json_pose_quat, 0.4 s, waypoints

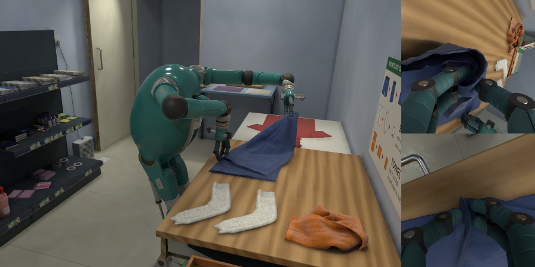R 331 -254 879, 0 3 -100, 32 95 3, 9, tips 0 -15 145, 12 11 147, -12 12 146. L 618 7 1039, 16 -75 -64, 12 -63 77, 0, tips 0 10 145, 12 -3 147, -12 -2 146. Base. Camera 616 -1621 1476, -26 91 -33, 96 28 3
{"right": {"position": [0.331, -0.254, 0.879], "rotation": [0.001, -0.165, -0.986, -0.013], "gripper": 0.009, "thumb": [0.000, -0.015, 0.145], "index": [0.012, 0.011, 0.147], "middle": [-0.012, 0.012, 0.146]}, "left": {"position": [0.618, 0.007, 1.039], "rotation": [0.420, 0.902, 0.090, 0.046], "gripper": 0.000, "thumb": [0.000, 0.010, 0.145], "index": [0.012, -0.003, 0.147], "middle": [-0.012, -0.002, 0.146]}, "base": [0.000, 0.000, 0.000]}

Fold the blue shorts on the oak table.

{"right": {"position": [0.331, -0.253, 0.879], "rotation": [0.001, -0.165, -0.986, -0.012], "gripper": 0.000, "thumb": [0.000, -0.009, 0.145], "index": [0.012, 0.002, 0.147], "middle": [-0.012, 0.006, 0.147]}, "left": {"position": [0.618, 0.007, 1.040], "thumb": [0.000, -0.013, 0.132], "index": [0.012, 0.017, 0.136], "middle": [-0.012, 0.016, 0.136]}}
